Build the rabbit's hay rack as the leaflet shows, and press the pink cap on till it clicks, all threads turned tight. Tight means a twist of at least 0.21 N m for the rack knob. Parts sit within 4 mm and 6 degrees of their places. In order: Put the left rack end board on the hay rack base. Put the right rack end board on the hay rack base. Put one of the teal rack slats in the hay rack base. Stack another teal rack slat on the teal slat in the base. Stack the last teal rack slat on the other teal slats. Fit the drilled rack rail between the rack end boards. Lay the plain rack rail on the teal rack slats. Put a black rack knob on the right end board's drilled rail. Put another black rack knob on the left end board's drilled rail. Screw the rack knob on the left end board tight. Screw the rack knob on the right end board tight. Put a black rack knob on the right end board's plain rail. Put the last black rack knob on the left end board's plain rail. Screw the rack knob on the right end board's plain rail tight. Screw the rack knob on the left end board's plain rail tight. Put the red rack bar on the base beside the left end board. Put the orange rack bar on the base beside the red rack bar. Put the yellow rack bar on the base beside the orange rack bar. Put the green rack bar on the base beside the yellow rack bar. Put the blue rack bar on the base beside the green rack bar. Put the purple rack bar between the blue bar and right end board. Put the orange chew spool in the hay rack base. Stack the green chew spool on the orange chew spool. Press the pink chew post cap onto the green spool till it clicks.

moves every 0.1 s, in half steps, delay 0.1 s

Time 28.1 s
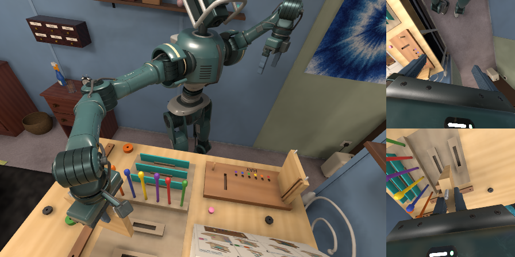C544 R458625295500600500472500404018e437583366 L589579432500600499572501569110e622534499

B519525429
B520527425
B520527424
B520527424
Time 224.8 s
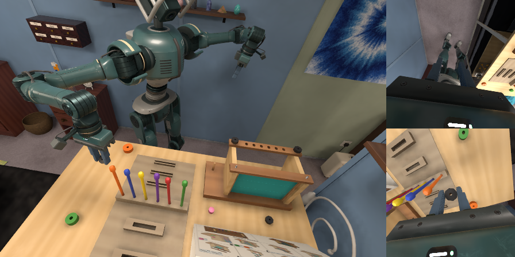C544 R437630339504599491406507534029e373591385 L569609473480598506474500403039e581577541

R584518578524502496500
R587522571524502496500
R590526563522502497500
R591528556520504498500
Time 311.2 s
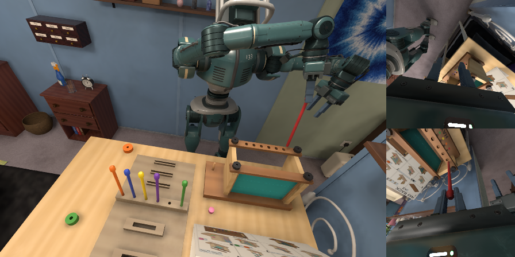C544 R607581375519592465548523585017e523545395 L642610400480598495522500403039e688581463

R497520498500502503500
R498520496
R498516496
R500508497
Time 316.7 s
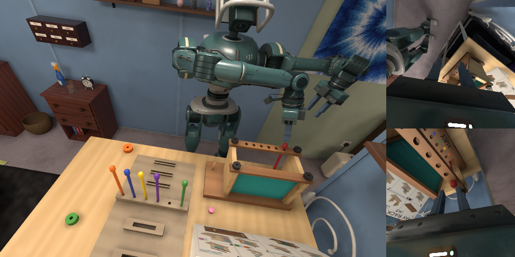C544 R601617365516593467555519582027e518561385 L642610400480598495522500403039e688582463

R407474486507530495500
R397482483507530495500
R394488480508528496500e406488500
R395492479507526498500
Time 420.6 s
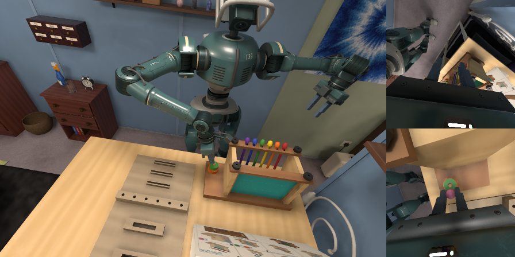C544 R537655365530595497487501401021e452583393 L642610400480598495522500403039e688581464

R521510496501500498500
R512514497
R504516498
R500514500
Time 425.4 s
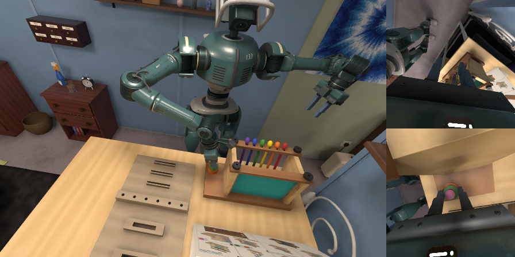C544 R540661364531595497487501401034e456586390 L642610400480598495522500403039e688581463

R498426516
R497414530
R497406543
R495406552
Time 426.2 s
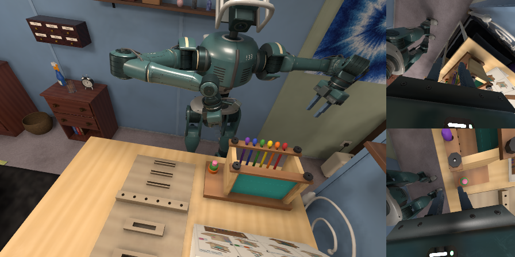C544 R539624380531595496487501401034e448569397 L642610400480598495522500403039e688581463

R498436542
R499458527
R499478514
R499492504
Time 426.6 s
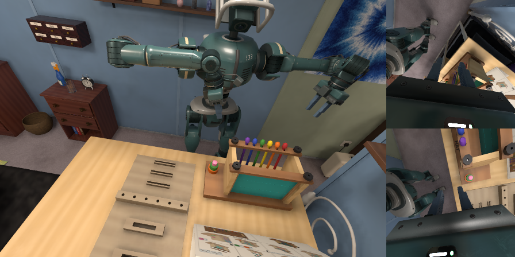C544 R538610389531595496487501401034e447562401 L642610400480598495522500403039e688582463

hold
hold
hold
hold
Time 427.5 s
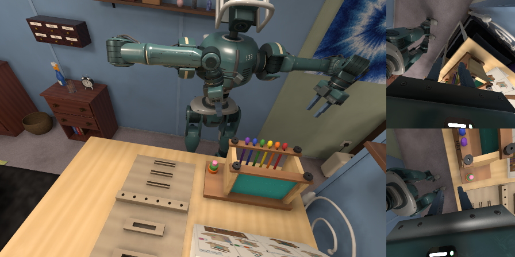C544 R538609389531595497487501401034e447562401 L642610400480598495522500403039e688582463

done
